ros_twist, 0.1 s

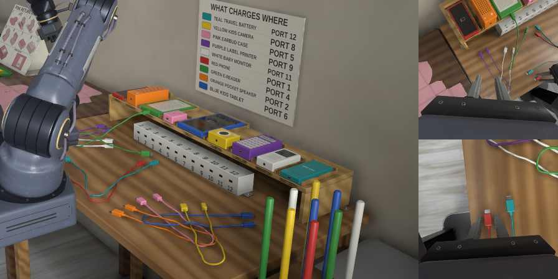R 276 183 18, 2 37 -93, 100 -4 0, 28. L 450 438 262, 28 -20 -94, -58 -81 0, 30. Base. Camera -403 -1260 696, 62 70 -35, 76 -65 5

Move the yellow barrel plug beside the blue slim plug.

right_twist: {linear: {x: -0.007, y: 0.006, z: 0.122}, angular: {x: 0.00, y: 0.00, z: 0.00}}
right_gripper: {position: 0.031}
left_twist: {linear: {x: 0.000, y: 0.000, z: 0.000}, angular: {x: 0.00, y: 0.00, z: 0.00}}
left_gripper: {position: 0.030}
cmd_vel: {linear: {x: 0.000, y: 0.000}, angular: {z: 0.00}}
